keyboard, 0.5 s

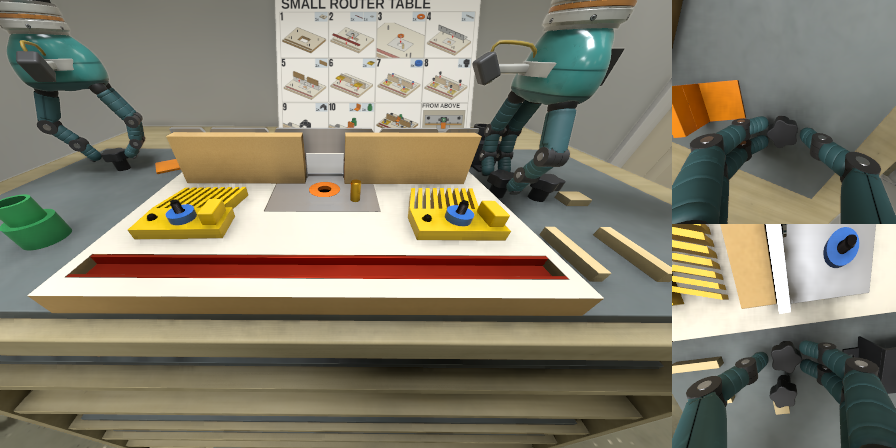R 231 132 281, 1 100 0, 9 0 100, 34, tips 0 -26 145, 12 25 146, -12 25 147. L -376 132 373, -1 100 0, -90 0 -44, 34, tips 0 26 146, 12 -25 147, -12 -25 147. Base. Head 0 38. Camera 179, 0 62 79, 100 0 0

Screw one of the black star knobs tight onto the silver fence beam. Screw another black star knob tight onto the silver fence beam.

R> x8 thumb 0 3 0 index 0 -3 0 middle 0 -5 0 L> f1 x10 thumb 0 -4 0 index 0 5 0 middle 0 5 0
